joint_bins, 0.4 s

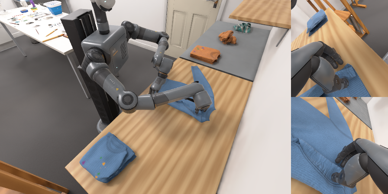R joints 59 41 -48 70 90 -65 -39, 686 -123 24, -1 0 -100, 37 93 0, 25, tips 17 26 123, 25 68 125, 6 68 124, -14 66 121. L joints 58 44 -66 122 85 -60 -25, 388 -69 22, 0 1 -100, 30 95 0, 37, tips 17 -19 123, 26 -73 124, 6 -73 124, -15 -72 121. Torso joints 563. Camera 561 -737 733, -23 64 -73, 95 31 -3

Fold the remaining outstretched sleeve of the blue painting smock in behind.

128 128 128 128 128 128 128 61 128 128 128 128 127 128 128 128 128 128 128 128 128 128 129 128 129 128 128 94 128 126 128 128 129 128 128 128 128 128 128 128 128
